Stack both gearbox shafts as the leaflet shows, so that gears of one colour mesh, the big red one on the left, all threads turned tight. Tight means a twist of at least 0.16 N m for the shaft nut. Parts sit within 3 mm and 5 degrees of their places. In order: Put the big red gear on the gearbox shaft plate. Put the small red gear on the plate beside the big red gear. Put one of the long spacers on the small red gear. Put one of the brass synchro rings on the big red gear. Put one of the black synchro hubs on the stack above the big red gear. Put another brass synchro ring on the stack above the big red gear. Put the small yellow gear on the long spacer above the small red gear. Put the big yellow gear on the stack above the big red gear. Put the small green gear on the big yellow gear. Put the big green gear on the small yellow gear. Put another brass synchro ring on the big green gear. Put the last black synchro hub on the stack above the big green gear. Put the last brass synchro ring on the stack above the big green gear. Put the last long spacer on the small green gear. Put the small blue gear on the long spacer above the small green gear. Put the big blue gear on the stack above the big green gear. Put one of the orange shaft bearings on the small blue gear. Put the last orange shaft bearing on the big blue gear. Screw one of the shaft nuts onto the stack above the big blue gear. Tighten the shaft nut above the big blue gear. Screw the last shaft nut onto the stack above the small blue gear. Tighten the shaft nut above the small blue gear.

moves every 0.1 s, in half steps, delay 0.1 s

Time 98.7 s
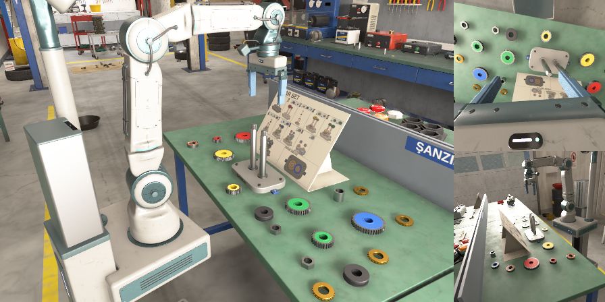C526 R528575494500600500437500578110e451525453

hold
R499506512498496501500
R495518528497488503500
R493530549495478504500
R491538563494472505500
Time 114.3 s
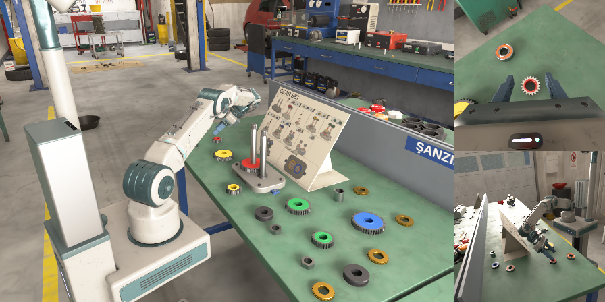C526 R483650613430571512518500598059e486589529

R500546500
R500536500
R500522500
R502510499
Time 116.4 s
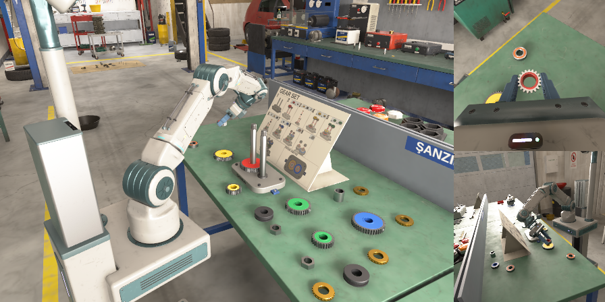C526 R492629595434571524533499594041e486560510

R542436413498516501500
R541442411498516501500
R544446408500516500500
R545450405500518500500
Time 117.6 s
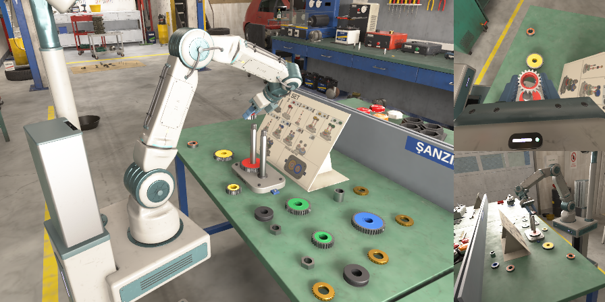C526 R521603535450571550571500571041e476532469

R546500407500528500500
R535508427500524500500
R526508451500516500500
R514508476498508501500
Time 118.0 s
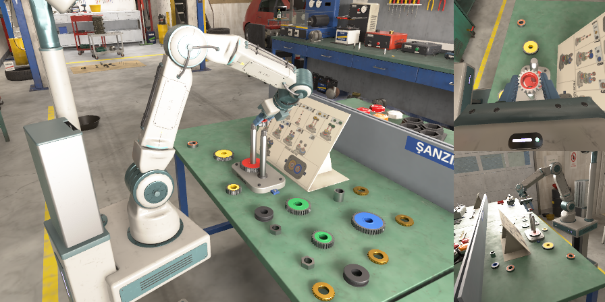C526 R528604520459570558582500558041e474530463

hold
R500500500
R501498502499500498500
hold
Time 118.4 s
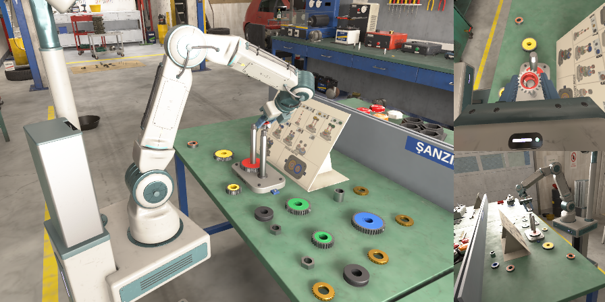C526 R529604519460571558582500557041e474530463

hold
R498512501
R498524501
R499532503
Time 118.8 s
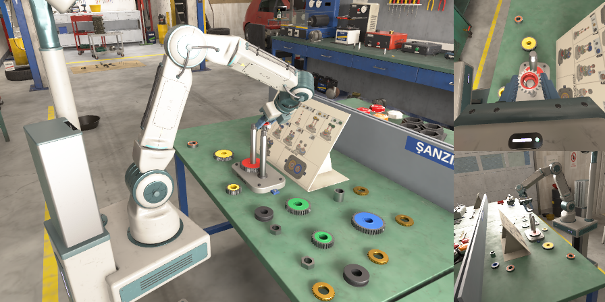C526 R529607519460571558582500557041e475531464

R500534500
R500536500
R500538500
R500550500
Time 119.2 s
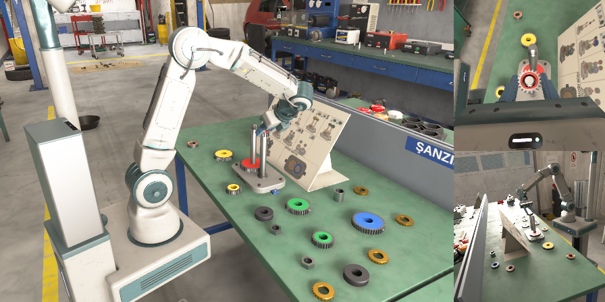C526 R529614519460571558582500557041e477532465

R499566498e527514521
R499578498
R500584500
R500584500
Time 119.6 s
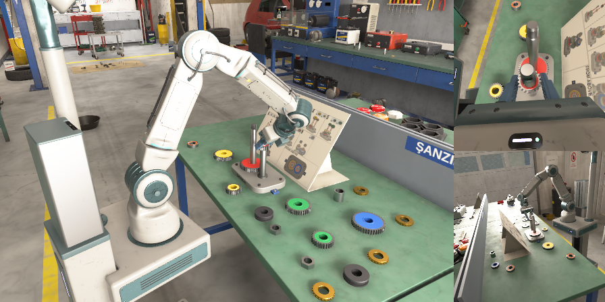C526 R529629519460571558582500557041e484535469

R500584500
R499580498
R499570498
R500552500
